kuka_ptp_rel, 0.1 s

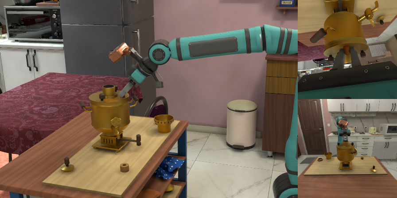R joints 9 -8 105 -2 40 2, 716 -108 245, 67 -13 -73, 18 98 -1, 18. Camera 589 1465 722, 2 -95 -31, -100 -1 -3

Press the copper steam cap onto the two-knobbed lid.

GRIP(0.0)
